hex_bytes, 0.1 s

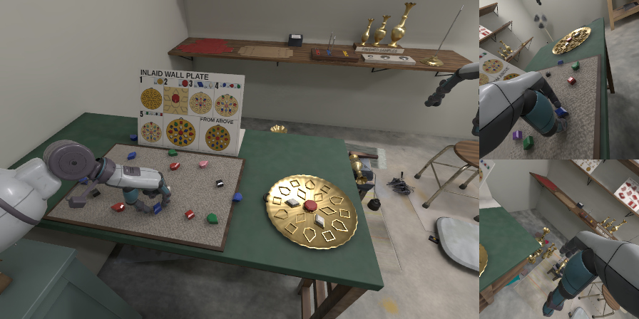R 553 293 500, 0 100 0, -11 0 99, 119, tips 21 -13 152, 30 130 154, 6 130 155. L -252 541 397, 3 100 3, -90 4 -44, 16, tips 21 -32 153, 23 -84 155, 9 -54 93. Base. Camera 1433, 0 67 74, 100 0 0

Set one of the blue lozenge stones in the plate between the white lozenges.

800800800800800800000800800800800800800800800800800800800800800800EC9800800800800800800800800800800800800
